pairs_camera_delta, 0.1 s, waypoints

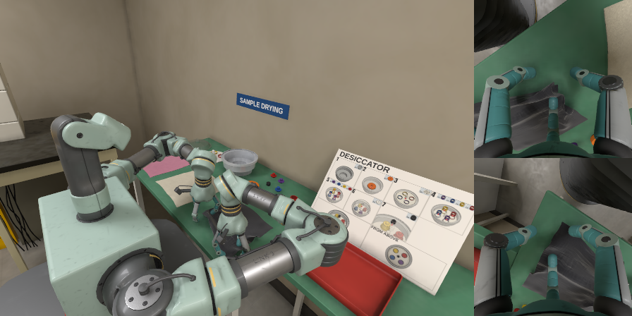R -8 301 749, 6 94 34, -65 -22 73, 61, tips 0 -38 147, 32 18 146, -35 19 146. L -139 215 917, -11 84 53, -65 -47 60, 63, tips 0 39 146, 33 -20 146, -36 -20 147. Base. Camera 616, 3 -90 -44

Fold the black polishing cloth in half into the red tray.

R: position x=-5 y=+4 z=-4 rotation rx=+0.1 ry=-0.2 rz=+0.0 grip=+1 thumb thumb_x=+0 thumb_y=+0 thumb_z=+0 index index_x=+4 index_y=+0 index_z=+1 middle middle_x=+3 middle_y=+0 middle_z=+0 | L: position x=-7 y=+4 z=-4 rotation rx=-0.8 ry=+0.2 rz=+0.8 grip=-15 thumb thumb_x=+0 thumb_y=+0 thumb_z=+0 index index_x=+1 index_y=-1 index_z=+0 middle middle_x=+8 middle_y=+2 middle_z=+0 | base forward=+0 left=+0 turn_left=+0.0
